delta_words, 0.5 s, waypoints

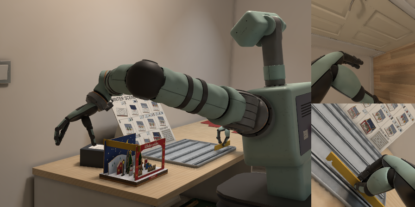R 344 459 2114, -5 100 3, -85 -6 53, 0, tips 13 33 104, 17 44 105, 3 44 106. L -214 275 1215, 4 93 -37, 98 3 19, 81, tips 13 10 103, 18 -89 104, 3 -90 105. Base. Camera 508, 0 13 99, 100 -4 0

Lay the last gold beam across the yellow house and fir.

R left 125 up 59 near 125 ccw 30 tipleft 1t502511496i500494498m501496498 L right 0t500500500i500500500m500500500 B500500500
